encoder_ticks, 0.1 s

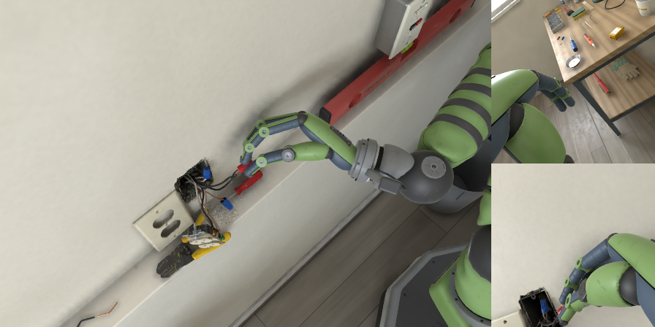R joints -23 -47 -24 138 49 -69 -32, 359 -606 117, 84 -46 -30, -28 -83 48, 3, tips 14 32 146, 23 50 143, 6 50 144. L joints -54 21 -5 73 -39 77 49, 518 -53 126, 0 0 -100, -100 0 0, 118, tips 15 27 141, 23 -110 144, 6 -110 144. Torso joints 173. Camera 528 -375 688, -25 -37 -89, -75 66 -6
1785,1517,1780,3621,2610,1268,1682,3,14,32,146,23,50,143,6,50,144,1431,2287,1988,2875,1606,2919,2603,118,15,27,141,23,-110,144,6,-110,144,173

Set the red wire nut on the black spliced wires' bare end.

1763,1606,1844,3493,2923,1125,1733,0,16,40,146,22,46,142,6,47,142,1431,2288,1988,2874,1606,2920,2603,118,15,27,141,23,-110,144,6,-110,144,173
